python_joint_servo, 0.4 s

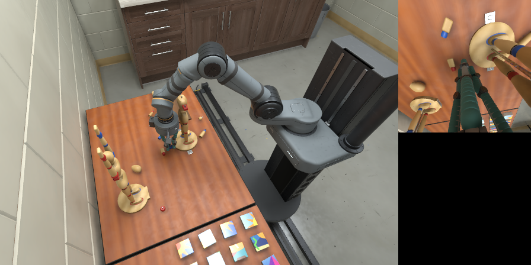R joints 23 -3 42 101 -11 43 29, 572 -191 40, 1 0 -100, -86 -50 -1, 18. Torso joints 691. Base. Camera 668 411 920, -23 -56 -79, -93 37 0
arm.servo_j([0.394, -0.050, 0.727, 1.764, -0.186, 0.744, 0.500])
arm.gripper.move(0.018)
torso.move(0.691)
base.move(0.000, 0.000, 0.000)

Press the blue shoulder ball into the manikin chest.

arm.servo_j([0.447, -0.043, 0.702, 1.439, -0.348, 1.190, 0.283])
arm.gripper.move(0.000)
